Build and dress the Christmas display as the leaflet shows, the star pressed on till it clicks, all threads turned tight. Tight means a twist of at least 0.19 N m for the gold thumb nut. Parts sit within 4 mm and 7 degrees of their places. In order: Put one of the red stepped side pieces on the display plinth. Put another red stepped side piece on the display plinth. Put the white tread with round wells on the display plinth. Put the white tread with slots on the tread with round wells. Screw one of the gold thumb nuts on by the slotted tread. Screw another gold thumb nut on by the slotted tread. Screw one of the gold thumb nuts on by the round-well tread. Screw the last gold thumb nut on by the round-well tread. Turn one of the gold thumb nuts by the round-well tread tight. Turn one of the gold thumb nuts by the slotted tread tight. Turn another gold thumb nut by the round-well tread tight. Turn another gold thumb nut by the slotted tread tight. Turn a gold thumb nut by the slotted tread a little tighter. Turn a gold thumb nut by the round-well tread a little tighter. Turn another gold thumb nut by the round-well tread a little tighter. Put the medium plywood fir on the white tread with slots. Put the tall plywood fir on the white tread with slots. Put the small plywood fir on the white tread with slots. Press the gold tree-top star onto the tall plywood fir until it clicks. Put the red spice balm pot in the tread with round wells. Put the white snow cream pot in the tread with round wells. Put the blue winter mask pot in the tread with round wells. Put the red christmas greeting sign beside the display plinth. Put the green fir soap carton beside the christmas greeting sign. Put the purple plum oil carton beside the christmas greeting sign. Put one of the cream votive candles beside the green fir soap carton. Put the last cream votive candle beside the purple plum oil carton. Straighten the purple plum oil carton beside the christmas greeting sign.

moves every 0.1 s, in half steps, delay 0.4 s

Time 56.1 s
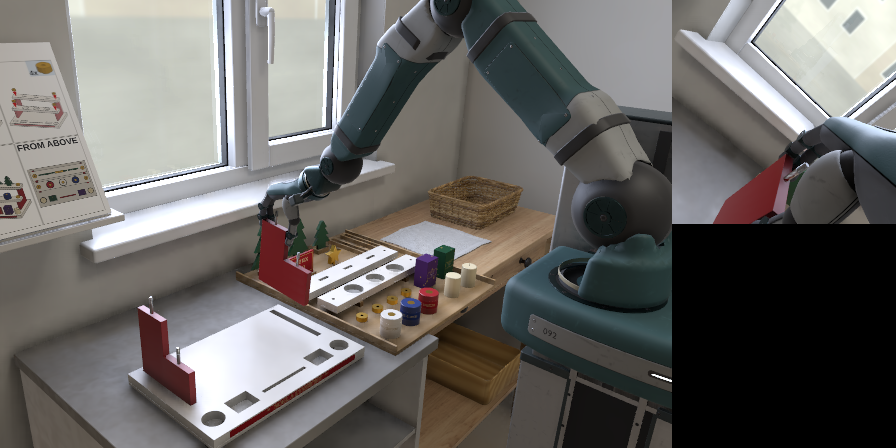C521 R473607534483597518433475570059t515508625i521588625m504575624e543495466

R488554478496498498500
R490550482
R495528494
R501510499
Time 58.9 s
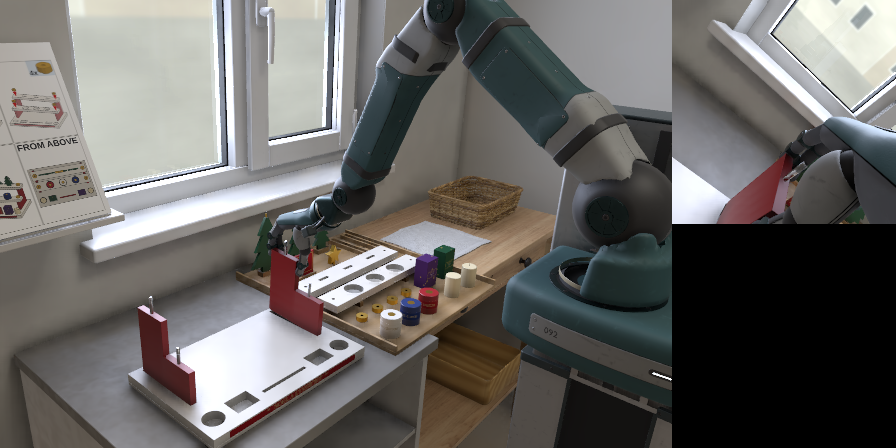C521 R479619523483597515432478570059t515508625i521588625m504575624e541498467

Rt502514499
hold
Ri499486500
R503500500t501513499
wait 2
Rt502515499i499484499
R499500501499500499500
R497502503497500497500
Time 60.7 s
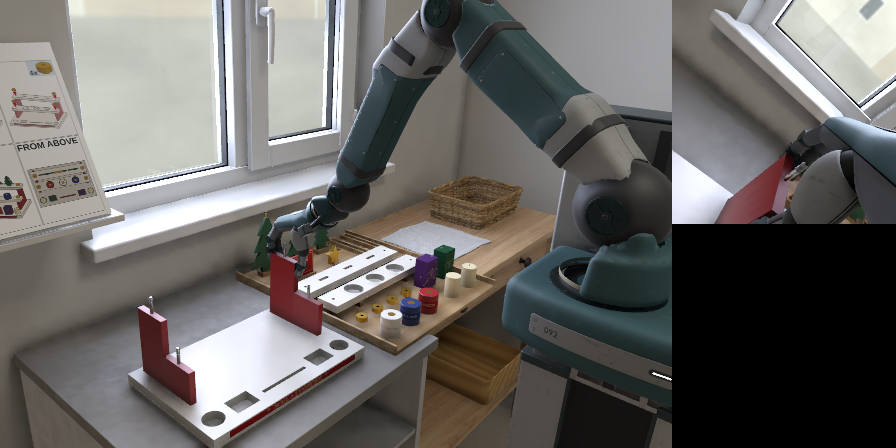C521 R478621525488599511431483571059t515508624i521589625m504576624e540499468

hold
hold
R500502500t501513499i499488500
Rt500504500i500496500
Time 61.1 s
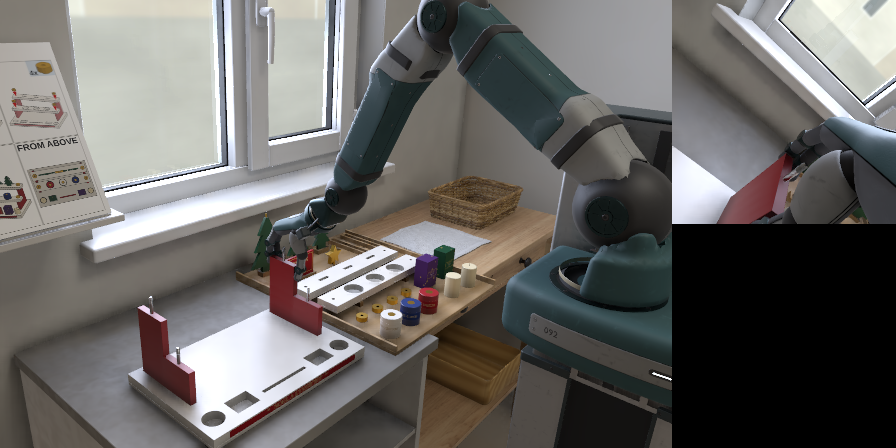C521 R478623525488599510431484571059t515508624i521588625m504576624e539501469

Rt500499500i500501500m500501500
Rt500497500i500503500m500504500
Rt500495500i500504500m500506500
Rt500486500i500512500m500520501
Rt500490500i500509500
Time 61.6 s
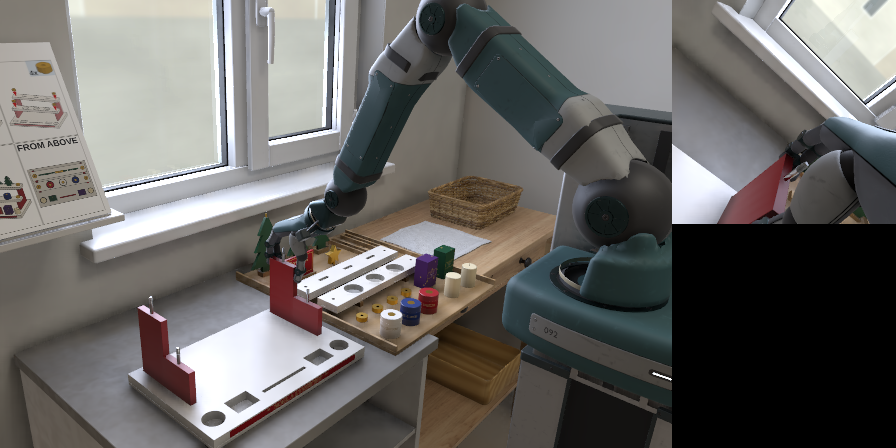C521 R478624525488599510431484571060t515507624i521590625m504576624e539501469

Ri500502500
R500494500t500501500
R500476500t500501500i500497500m500502500
R500456500
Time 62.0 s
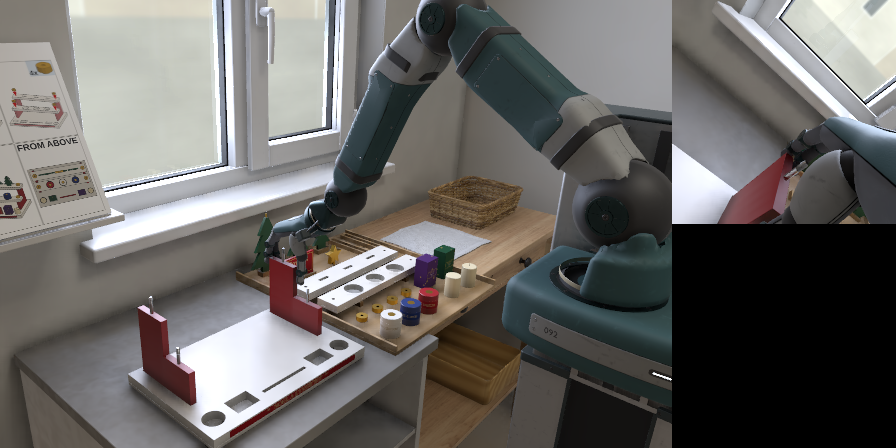C521 R478624525488599510431484571082t515498625i521599625m504589625e539502469

R500446497
R503444494t500504500i500495500m500495500
R516434485m500495500
R524428470497498497500i500495500
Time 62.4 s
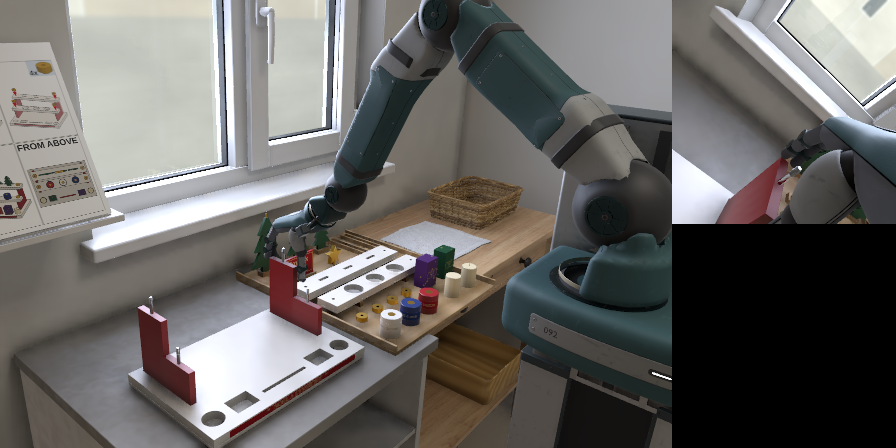C521 R478621526488599511431484571086t515496625i521597625m504597625e540500469

R505438446489492485500t500503500i500497500m500497500
R479458435481484476500m500499500
R477480456485488481500t501514501i500491501m500495500
Rt500503500i500497500m500499500
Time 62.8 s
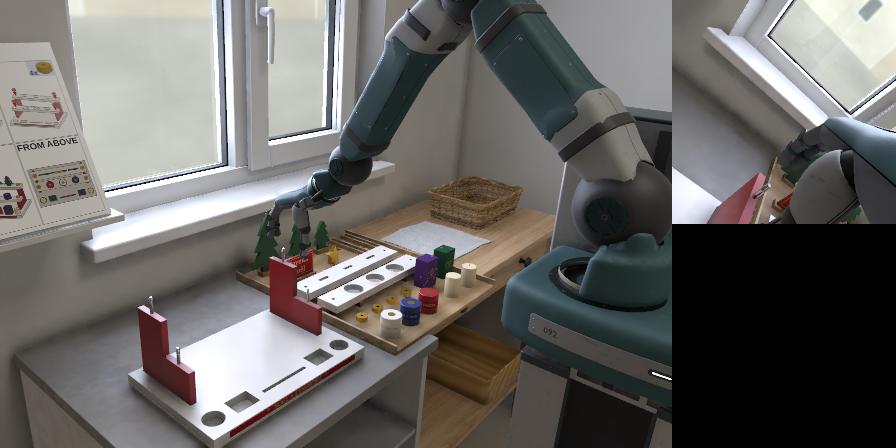C521 R481605522489599510431485571078t515500625i521592625m504593625e548488460

Rt500511500i500492500m500495500
Rt500495499i500505499m500501500
hold
Ri500506500
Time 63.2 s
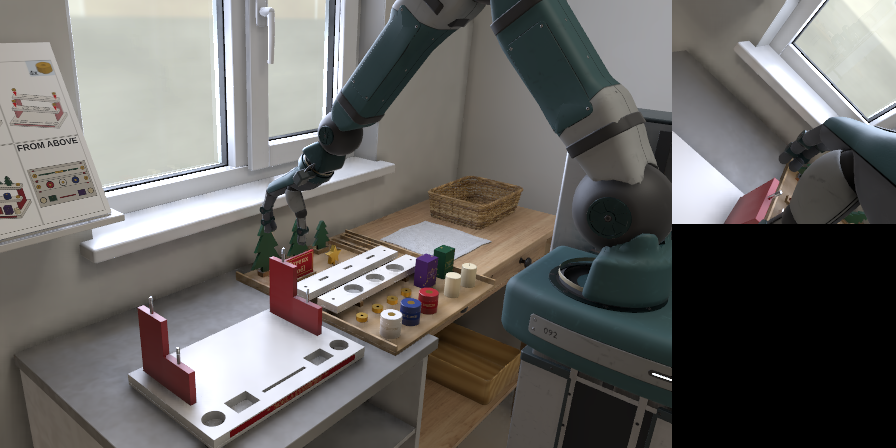C521 R478600513500600501425500566066t515507625i521587626m504590625e549484455

hold
R497500500
Rt500499500
hold
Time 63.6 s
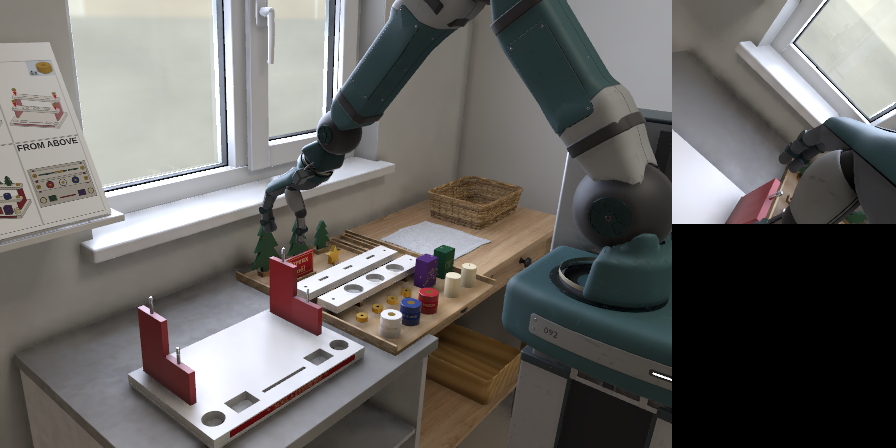C521 R478599513500600500425500566070t515505625i521590625m504590625e549484455

hold
hold
B497500500
B489500500
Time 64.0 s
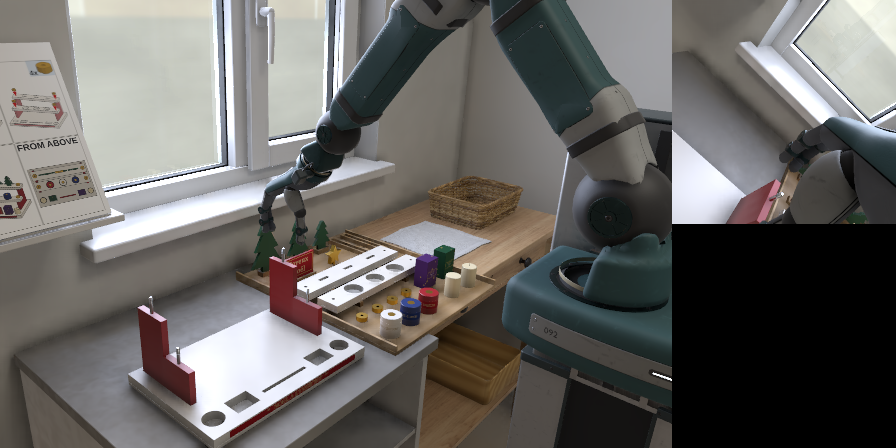C521 R478599513500600500425500566072t515503624i521590626m504590625e549484455

B478500500
B466500500
B456500500
B447500500
B441500500
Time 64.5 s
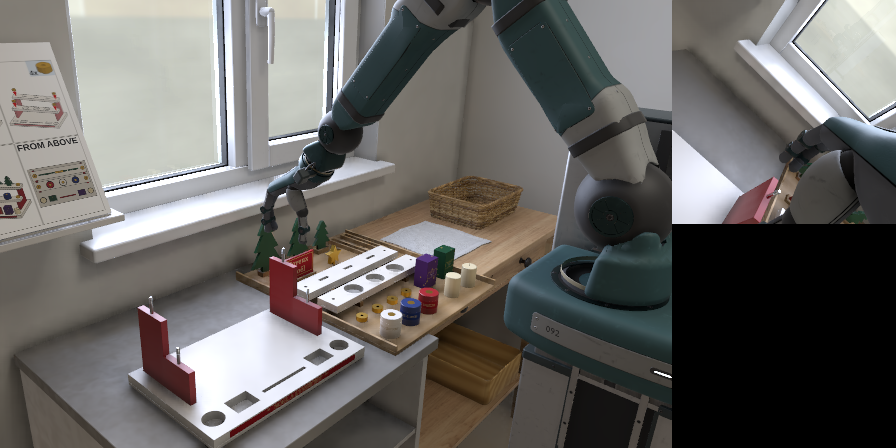C521 R480600515500600501425500566072t515503624i521590626m504590625e550484456

B437500500
B436500500
B436500500
B439500500
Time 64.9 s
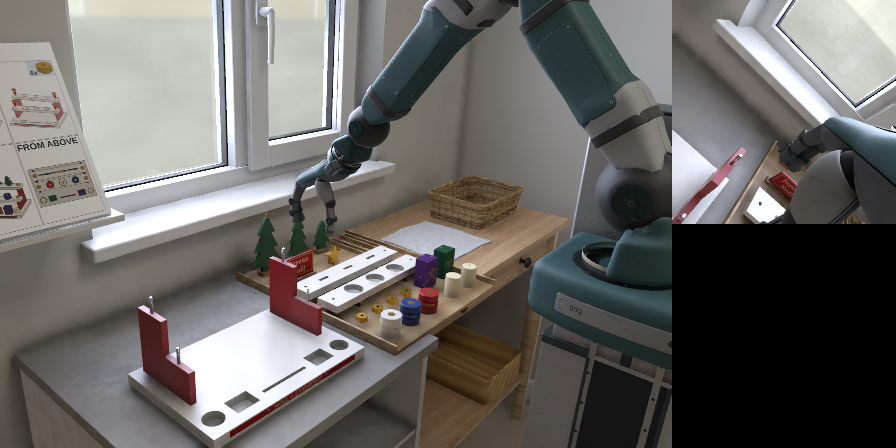C521 R496600533500600500425500566072t515503624i521590626m504590625e567484475

B444500500
B451500500
B461500500
B471500500
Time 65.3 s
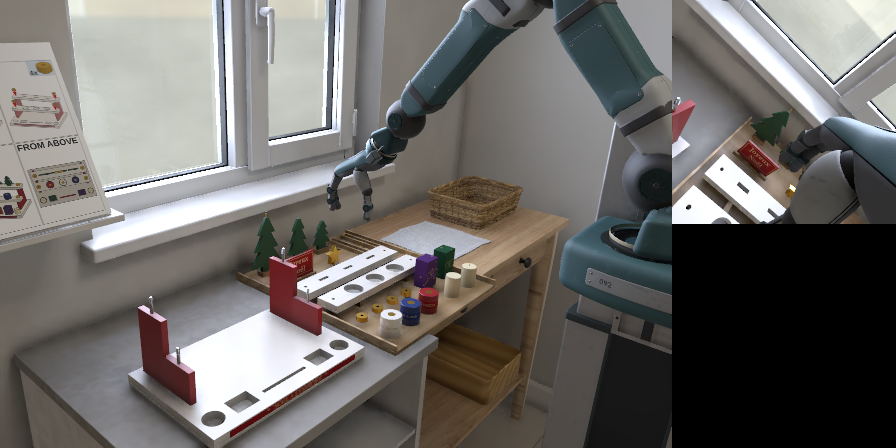C521 R513600551500600500425500566072t515503624i521590626m504590625e581484491

B483500500
hold
hold
R497548497 B500500500
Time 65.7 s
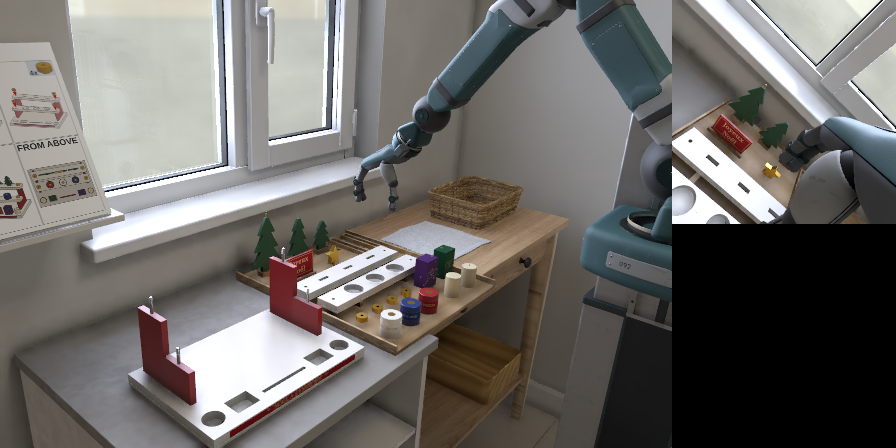C521 R526599566500600500425500566072t515503624i521590626m504590625e596484507

R500596500
R499616501
R496614498
R499612496
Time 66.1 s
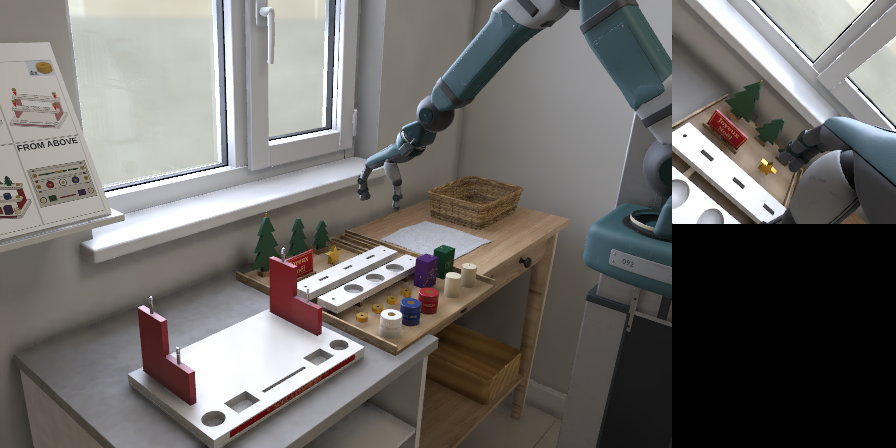C521 R528603567500600500425500566072t515503624i521590626m504590625e597486511

R500604497
R500564500
R500520500
hold
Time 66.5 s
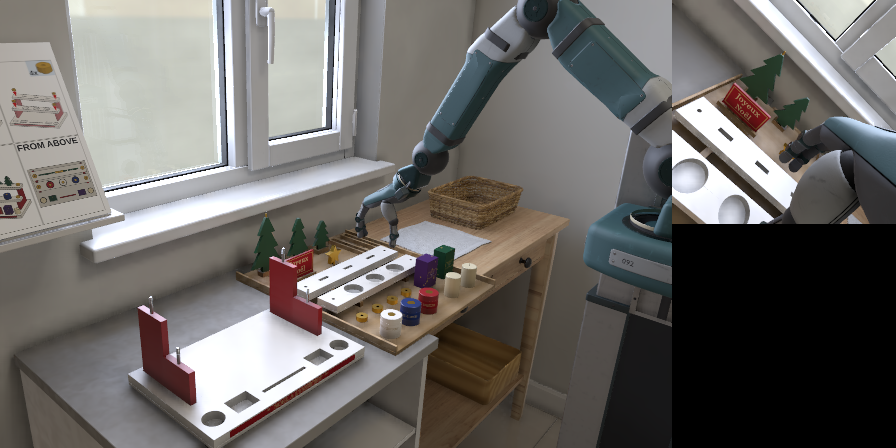C521 R527625567500600500425500566072t515503624i521590626m504590625e589497519

R501500499
R500504500500500500500
R500520500
R503534500
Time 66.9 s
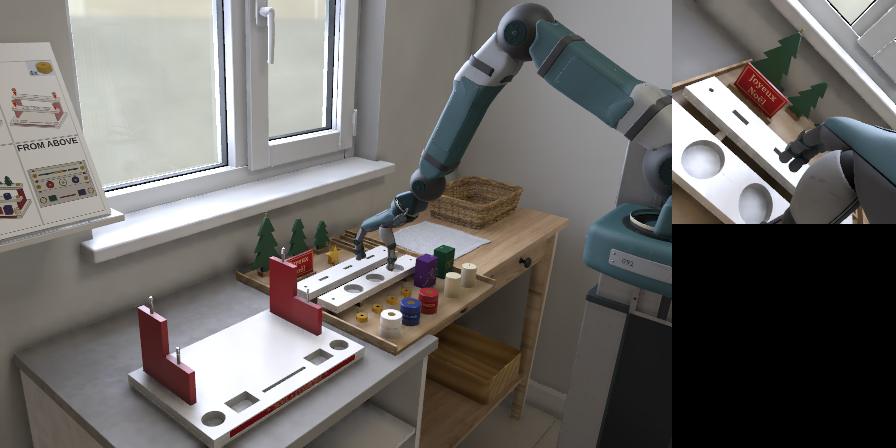C521 R528637567500600500425500566072t515503624i521590626m504590625e583507523

R501538501
R501536501
R500534500
R500532500
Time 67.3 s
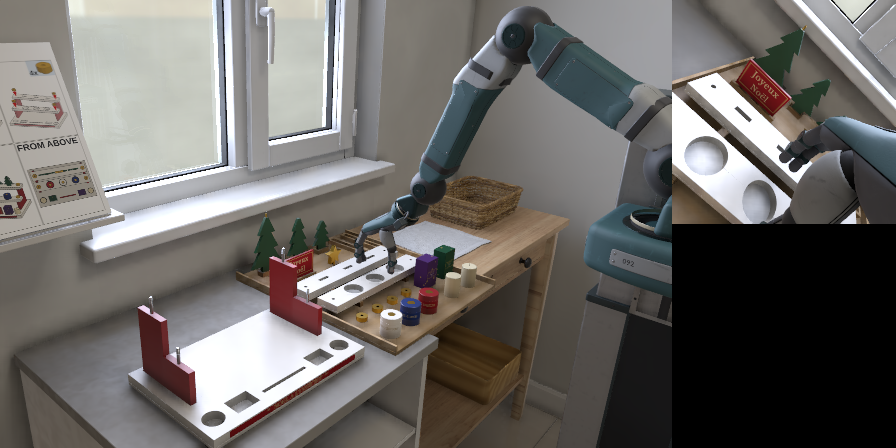C521 R528641567500600500425500566072t515503624i521590626m504590625e582510525

R500520500
hold
Rt500512500i500489500m500488500
hold
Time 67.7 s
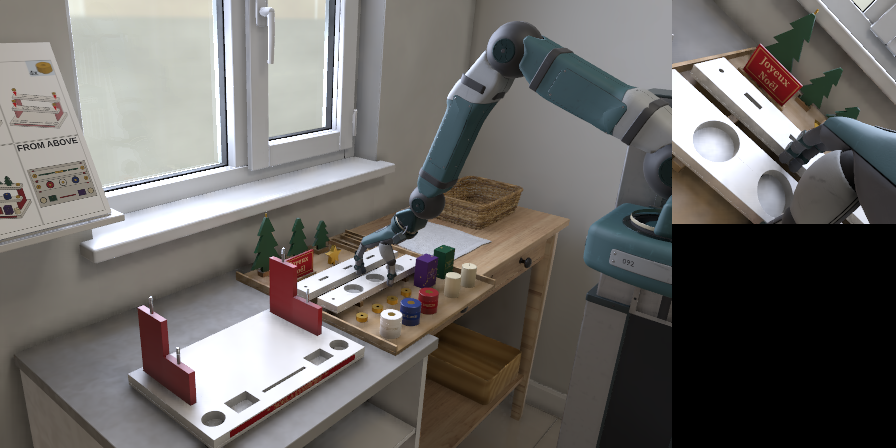C521 R528648567500600500425500566072t515503624i521590626m504589625e579516527

Rt500511500i500489500
Rt500502500i500501500m500501500
R501500499t501516498i500493499m500497499
Rt502531494i499484497m500492498
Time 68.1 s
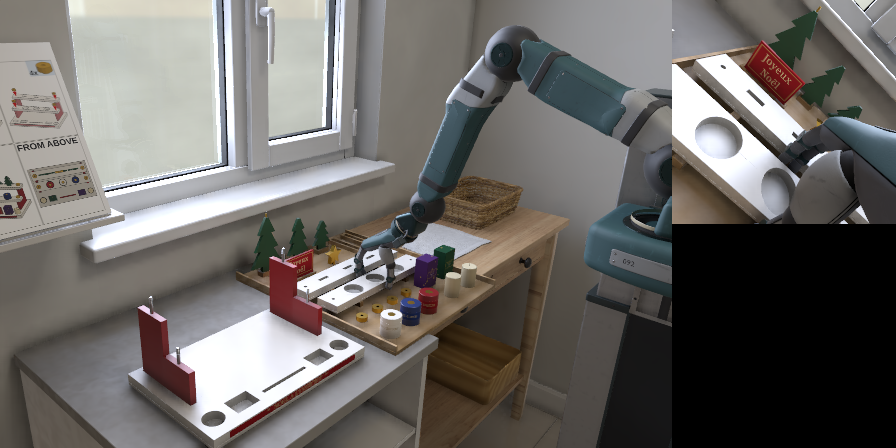C521 R528649567500600501425499566061t515509625i521585626m504584626e579516527

Rt503536491i499478496m500488497
hold
Rt503537490i500474495m500484497
Rt502535491i500476495
Rt502532492i500478496m500486497
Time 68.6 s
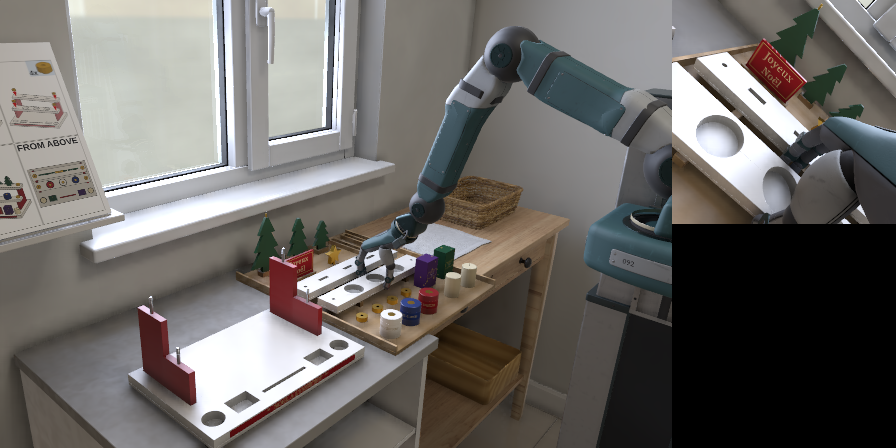C521 R528649567500600500425500566053t515514624i521581625m504581625e579516527

Rt501528494i500481497m501488498
Rt501524495i500484498m501490498
Rt501521496i500486498
Rt500520497i499487498m500491498
R501498499t500519497i499488498
Rt501520497i499487498
Rt501523496i500487498m500491498
Rt502526495i500484498m500490498
Rt502528495i500483498m500489498
R500496500t502529494
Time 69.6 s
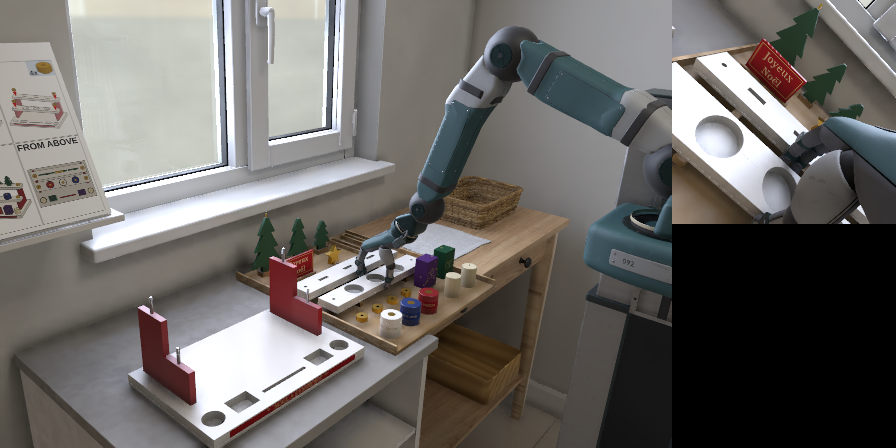C521 R528649567500600500425500566053t515513624i521580625m504580625e579516527

R500478500t502528494i499483497
R500458500
R500444500
R503436497t502526495i500484498
R513424491
R526418481t501525496i500485498m500490498
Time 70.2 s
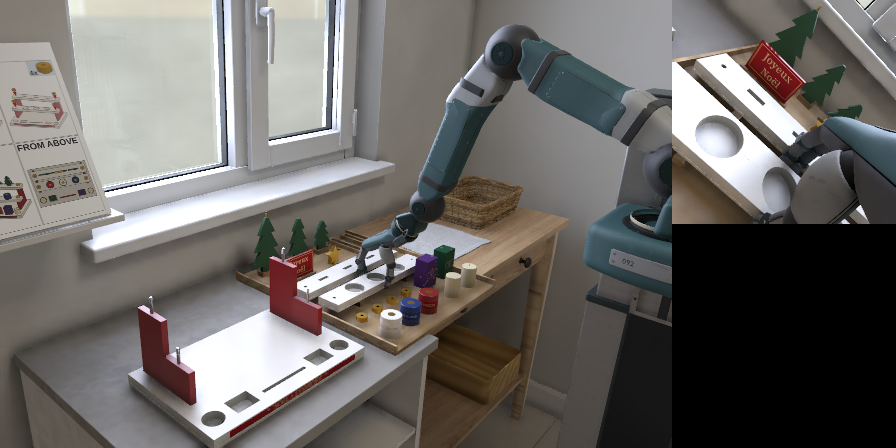C521 R528646567500600500425500566052t515513624i521580625m504580625e581513526

R550434463t501524496
R570458450499500499500i499486498
R579472444t501523496
R576480444499502499500m500491498
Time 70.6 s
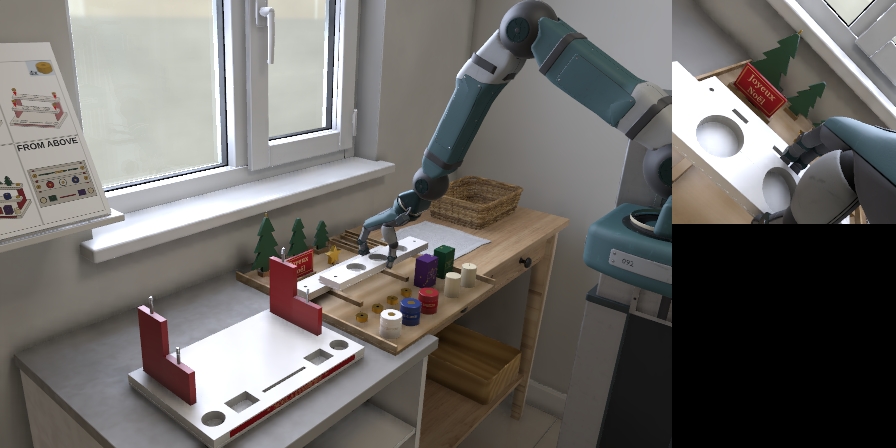C521 R530631566500600501425499566052t516513624i521580626m504580625e587499520

R548490464
R516498488t501525496i500485498m501490498
R500500500
hold
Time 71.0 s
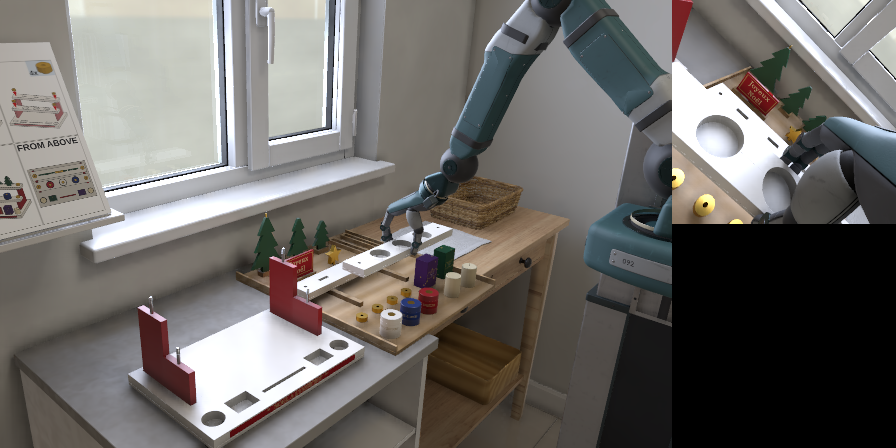C521 R545622555500600501425500566053t515513624i520580625m504580625e596488513

hold
Rt501526495i500484498 B505500500
B513500500
B523500500
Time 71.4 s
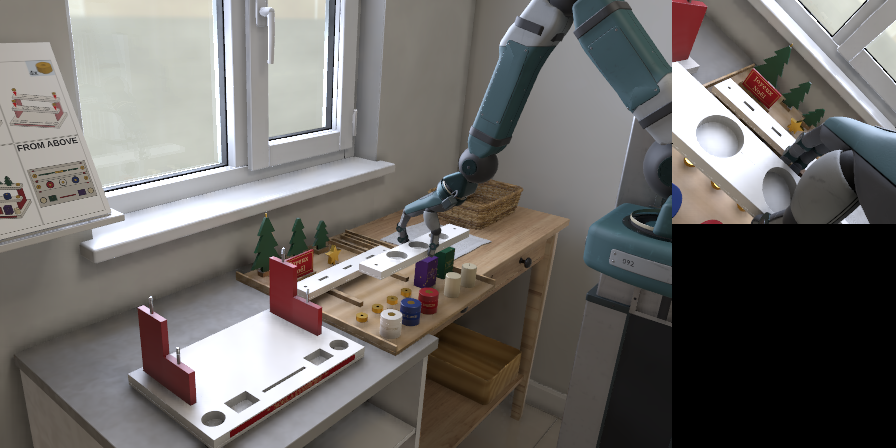C521 R549621552501600500426500567052t515513624i521580626m504580625e597487513

B532500500
B540500500
B548500500
B555500499
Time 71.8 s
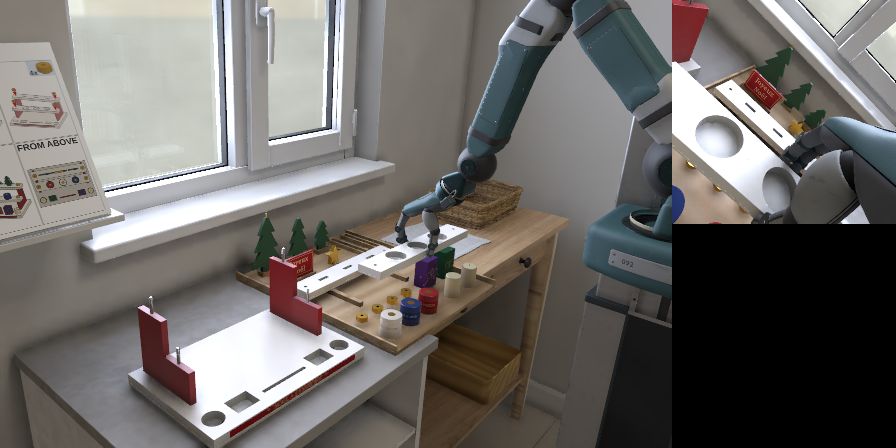C521 R547621551501600500426500567052t515513624i521580626m505580625e595487511

B560500499
B564500500
B566500500
B568500499
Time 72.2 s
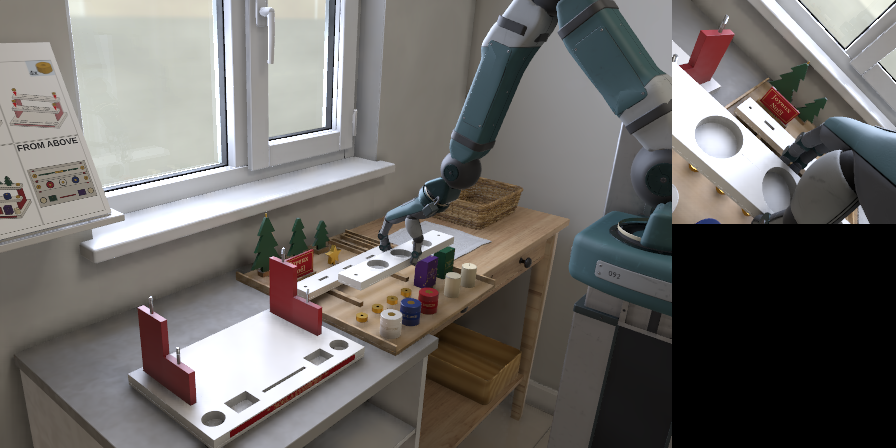C521 R536621538501600500426500567052t515513624i521580626m505580625e584487498

B569500499
B568500500
B564500500
B560500500
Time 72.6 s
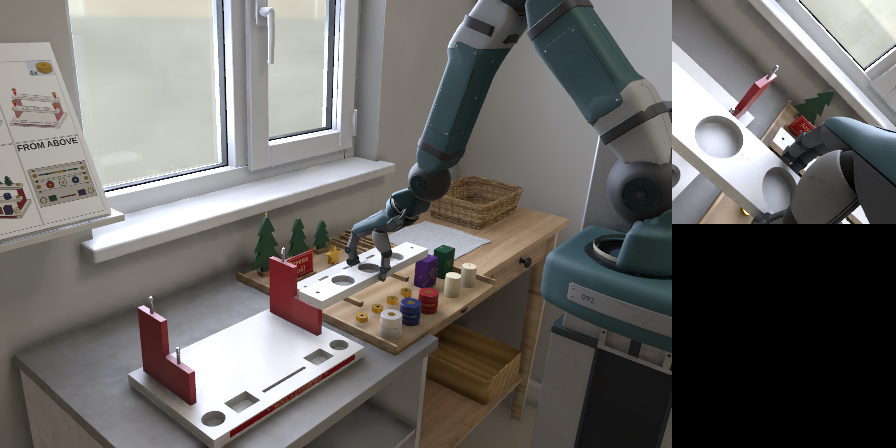C521 R517621517501600500426500567052t515513624i521580626m505580625e565487478

B555500500
B549500500
B542500499
B534500499
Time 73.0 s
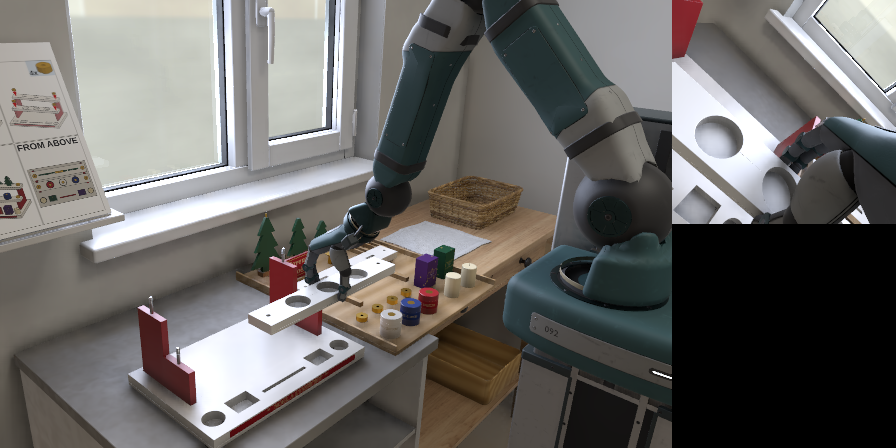C521 R495621493501600500426500567052t515513624i521580626m505580625e541487452

B525500500
B515500500
B506500500
Rt502525495
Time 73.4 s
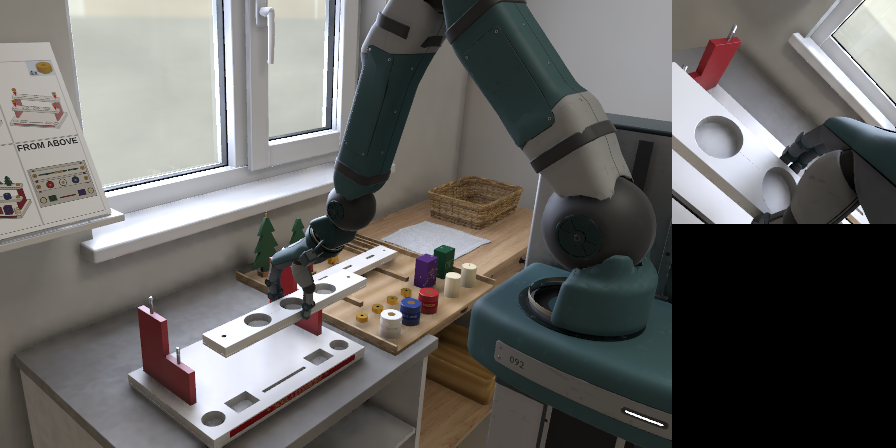C521 R481621478501600500426500567052t515513624i521580626m505580625e528487438

hold
hold
hold
R477502519
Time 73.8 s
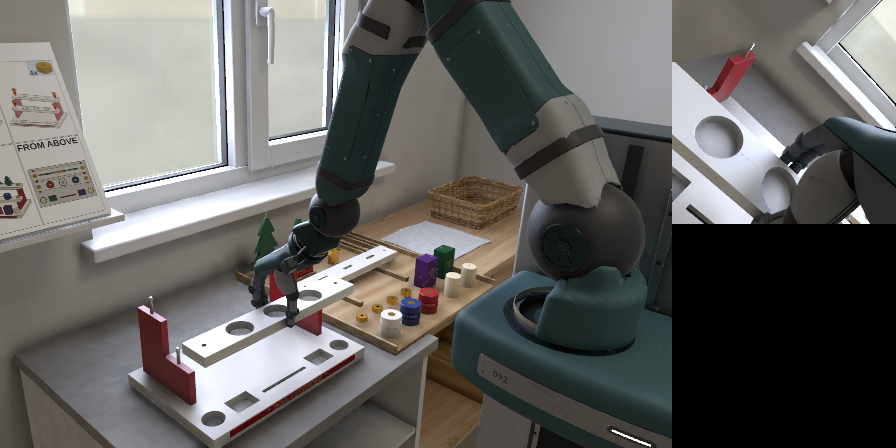C521 R477621474501600500426500567052t515513624i521580626m505580625e526487435

R452506536501498501500
R444506543
R451506542
R466506531t502524496i499485498
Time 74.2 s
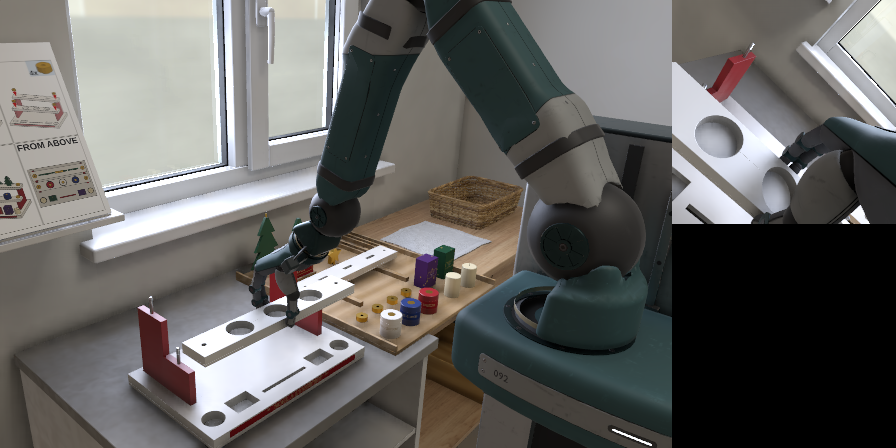C521 R477621475501600500426500567052t515513624i521580626m505580625e525488435

R479508519
R490506509
hold
hold
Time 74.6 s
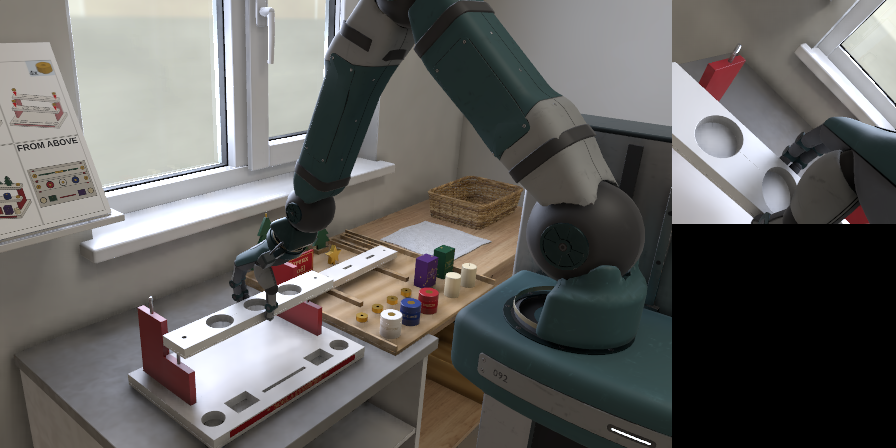C521 R467623483501600501425500567052t515513624i521580626m505580625e521492438

hold
R500500500
R499502501501498499500
R500504503
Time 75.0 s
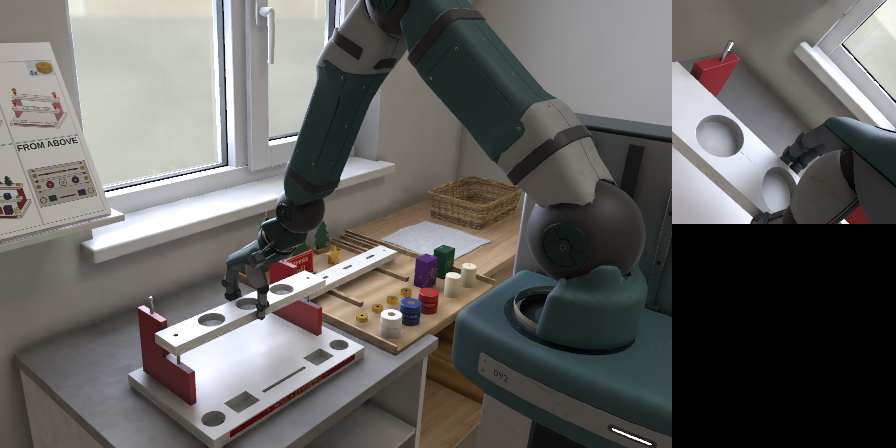C521 R464624485500600501425500567052t516513624i521580626m505580625e519495440

R501506501
R501506499
R501506499
hold
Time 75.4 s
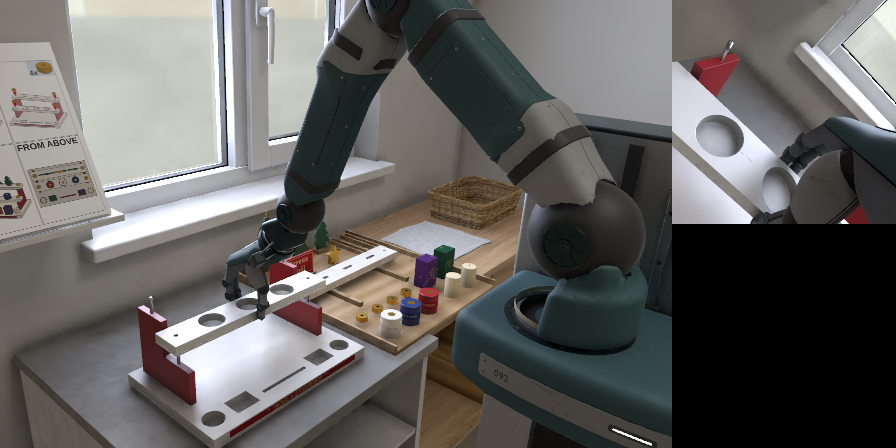C521 R464625486501600501425500566052t516513624i521580626m505580625e519495440

R501500499
R503500497
hold
R500502500
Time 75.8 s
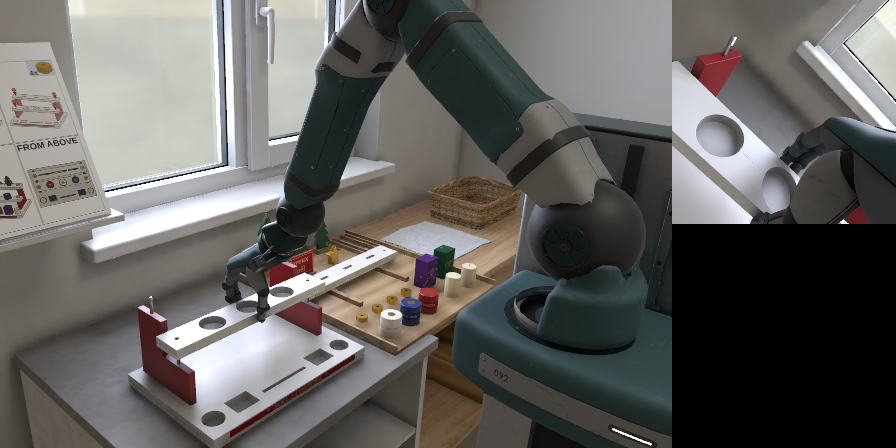C521 R464626486501600501425500566052t516513624i521580626m505580625e519496441

R500504500
hold
hold
hold
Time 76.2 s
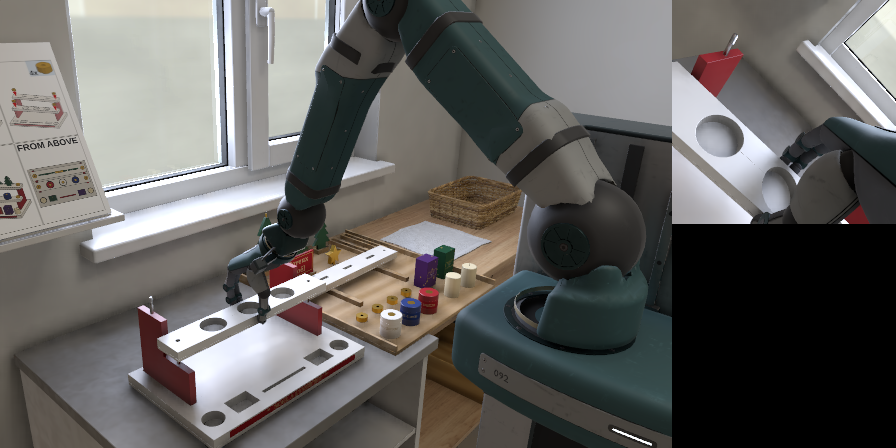C521 R464626485501600501425500566052t516513624i521580626m505580625e519496441

R500506500
R500514500
R500518500
R500518500
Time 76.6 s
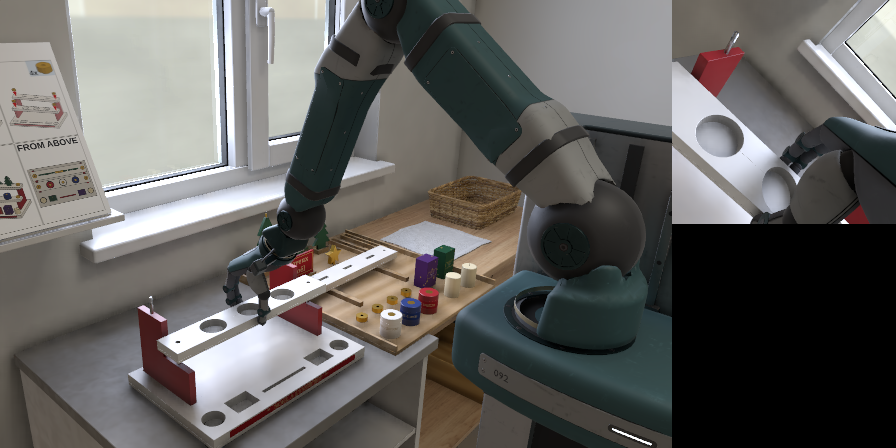C521 R464627485501600501425500566052t516513624i521580626m505580625e518496441

R500518500499502501500
R500516500
hold
R500502500
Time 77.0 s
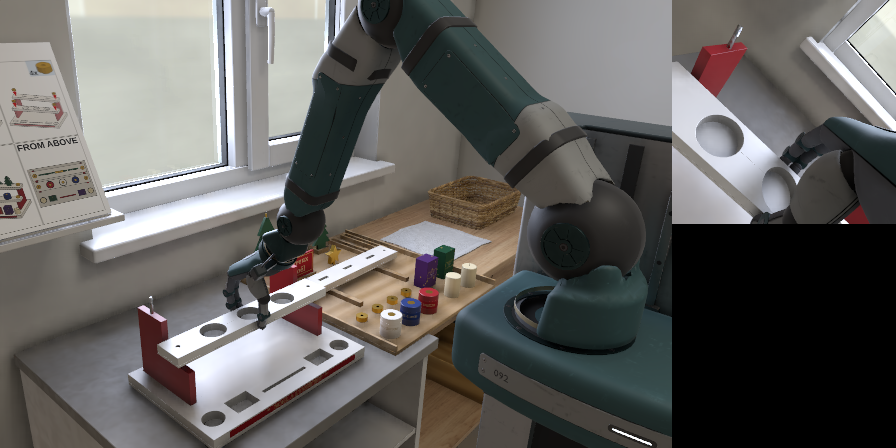C521 R464630486501600501425500566052t516513624i521580626m505580625e517498442

hold
Rt501525496
Rt500519497i500489498m500493498
Rt500506500i500496500m500497500
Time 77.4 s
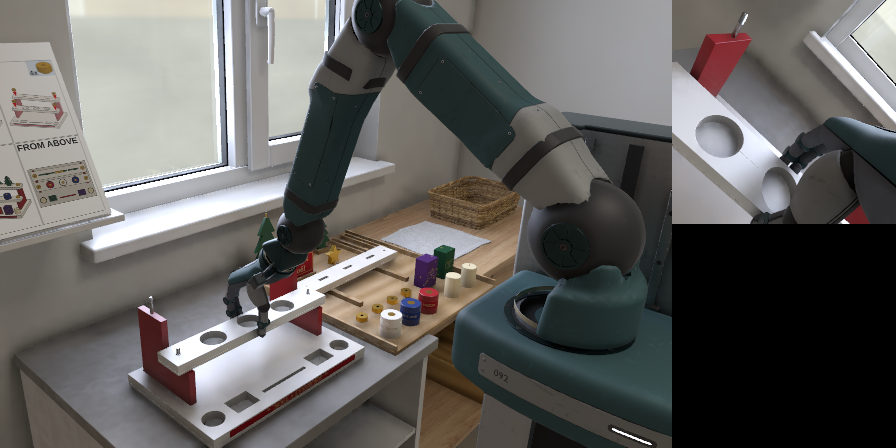C521 R464633485500600501425500567052t516513624i521580626m505580625e516501443

Rt500499500i500501500m500501500
Rt500497500i500503500m500503500
Rt500496500i500505500m500505500
Rt500493500i500508500m500508500
Ri500505500m500505500
Rt500497500
R501498499
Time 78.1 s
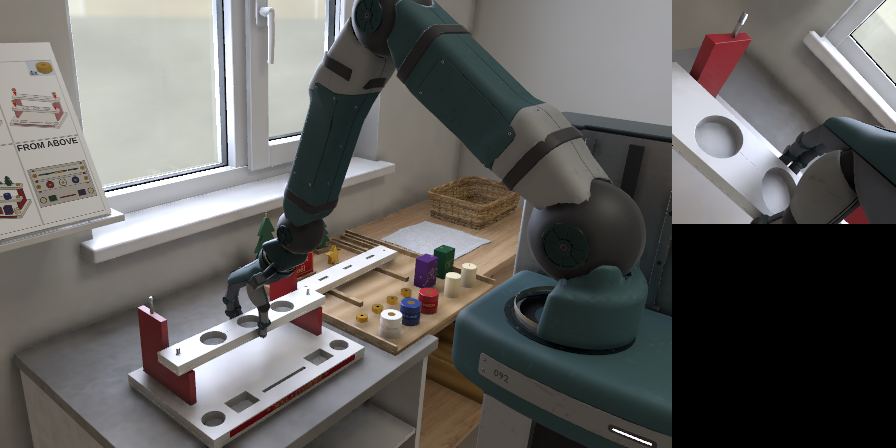C521 R464633485500600501425500567058t516510625i521582626m505583626e516501443

R501482499t499501500
R503464497t499499500i500502500m500502500
R512454484
R524454467t500499500
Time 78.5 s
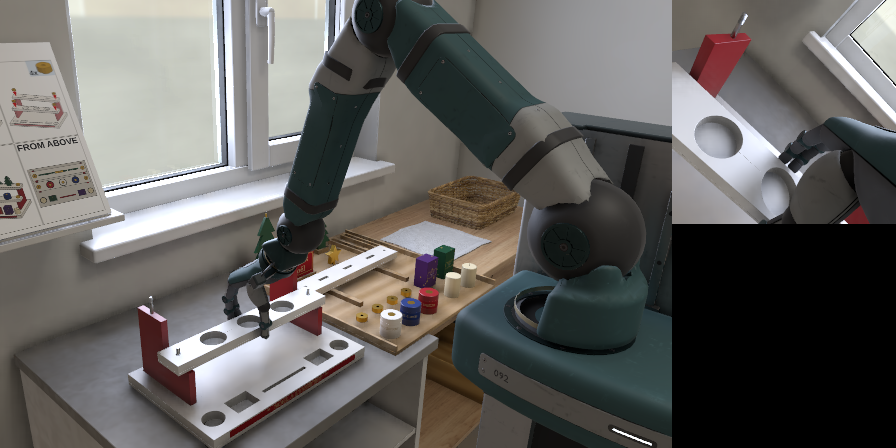C521 R464633485500600501425500567069t516504625i521588626m504588626e516501443

R536458451
R541464444497498500500
R527480462
R509494486
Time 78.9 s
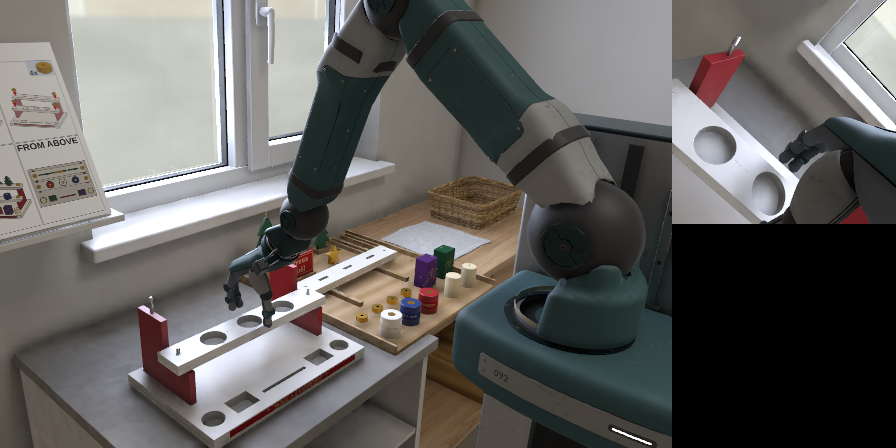C521 R466625483500600501425499566071t515504625i521590626m504590626e519495440

hold
hold
hold
B495500500
